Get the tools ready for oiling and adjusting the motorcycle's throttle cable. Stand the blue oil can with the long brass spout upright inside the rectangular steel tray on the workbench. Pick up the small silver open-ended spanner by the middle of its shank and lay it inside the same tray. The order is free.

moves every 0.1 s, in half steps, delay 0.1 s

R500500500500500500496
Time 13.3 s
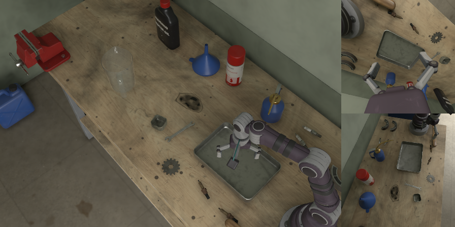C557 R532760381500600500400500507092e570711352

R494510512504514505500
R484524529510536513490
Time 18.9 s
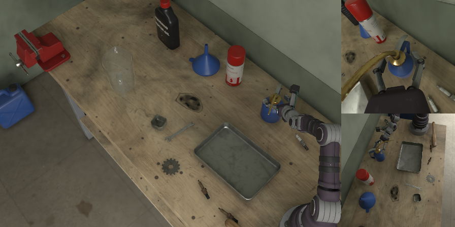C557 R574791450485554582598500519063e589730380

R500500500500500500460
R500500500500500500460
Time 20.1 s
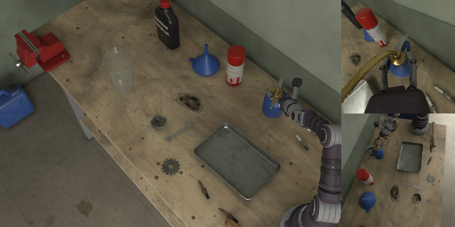C557 R574781450484555582598500519039e589724376

hold
hold
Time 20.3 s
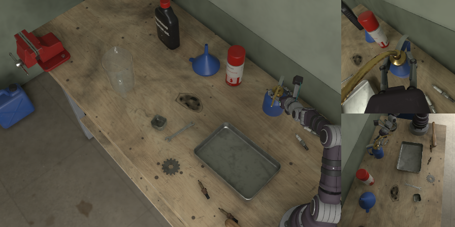C557 R574779450484555582598500519039e589723375

hold
hold
R476500498504494502500
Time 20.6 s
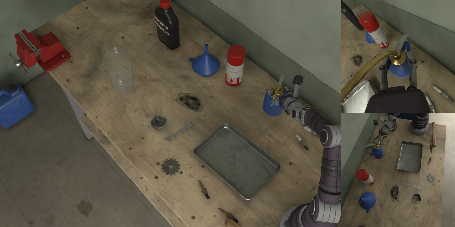C557 R574779450484555582598500519039e589723375

R449500495507490502500
R416502490511482502500
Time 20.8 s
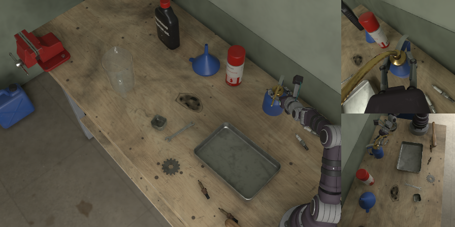C557 R573779450484554582598500519039e589723375

R390502486514478502500
R371504484517474503500
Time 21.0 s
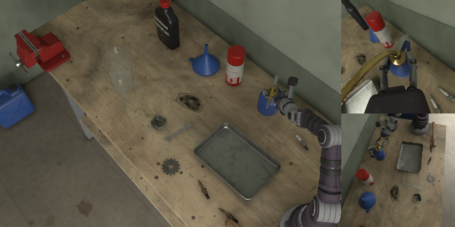C557 R567779450480552583597500523039e587723376

R360504482518472504500e465528521
R357506481519470506500e469540525
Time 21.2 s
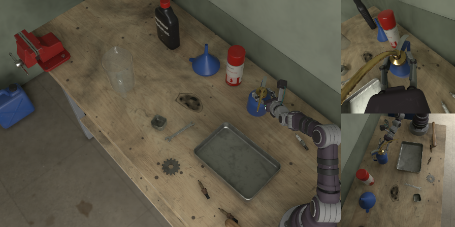C557 R557779449474548584595499530039e584725377

R357504481518470507500e466544525
R357502481518472507500e455548521
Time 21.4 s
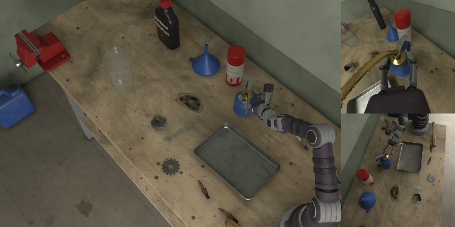C557 R545780448467543584593498537039e581728379

R356502480518472507500e451556518
R357504481516472508500
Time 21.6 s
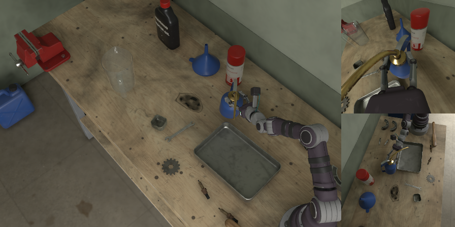C557 R537780447461539583590498543039e578732381

R359504480517470510500
R364504481517472510500
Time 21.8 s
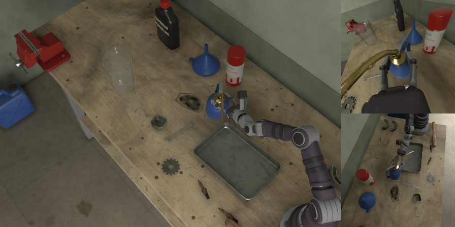C557 R522781445452533581586497551039e574737382

R374506484514474509500
R396516487513480508500
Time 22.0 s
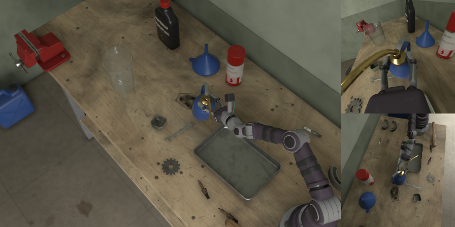C557 R511781444445528579581497558039e568742382

R422526488509484506500
R451532491
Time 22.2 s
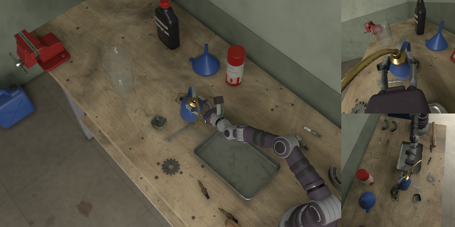C557 R503782443441525577579497562039e563748381

R475530493
R492522499
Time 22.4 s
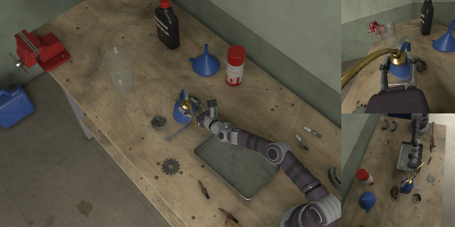C557 R496785442437521574576497565039e559754380

hold
hold
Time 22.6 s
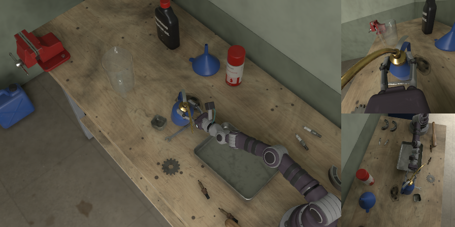C557 R495787442436521574575496566039e558757379

R500500500501498502500
hold
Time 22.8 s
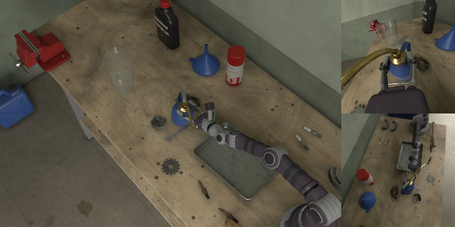C557 R495788442436521574575496566039e558758379

hold
hold
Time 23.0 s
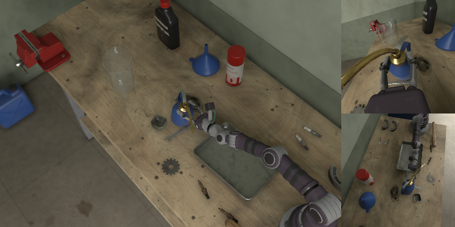C557 R495788442436521574575496566039e558758379

hold
R498500507502500503500
R497502512504500505500
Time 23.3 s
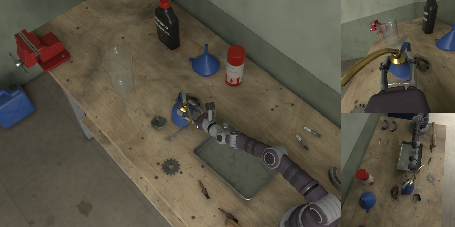C557 R495788442436521574575496566039e558758379

R498508511
R499510506
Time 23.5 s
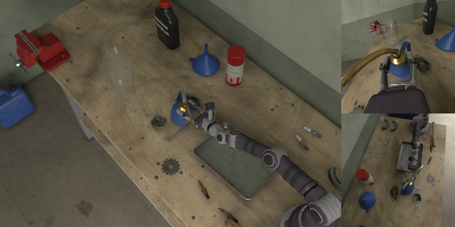C557 R495788443435519574575497566039e558760378

hold
R499504498
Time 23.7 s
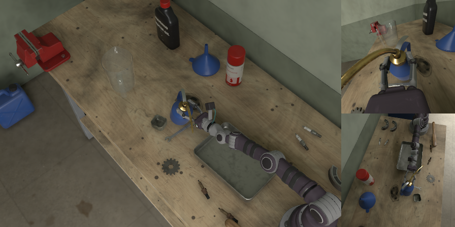C557 R495789443435519574575497566039e557763377

R500502493502500499500
R500500483503500498500
